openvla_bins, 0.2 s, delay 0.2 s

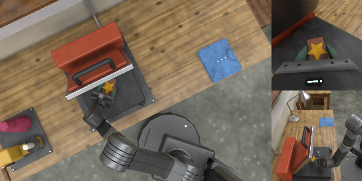R -155 -17 1191, 24 -67 70, 95 31 -3, 69. Camera 1281, -1 -8 -100

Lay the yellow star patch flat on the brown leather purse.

128 128 128 128 128 128 191
